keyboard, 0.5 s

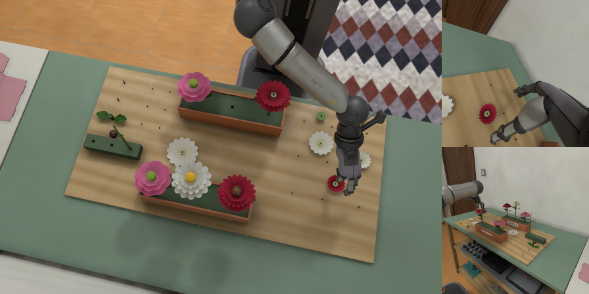R 300 965 257, 0 100 1, 12 1 -99, 81, tips 12 -8 104, 20 86 105, 5 87 105, -9 34 56. Base. Camera 1859, -1 95 32, 100 1 0

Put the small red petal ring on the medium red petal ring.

> d3 f27 s2 e2 x1
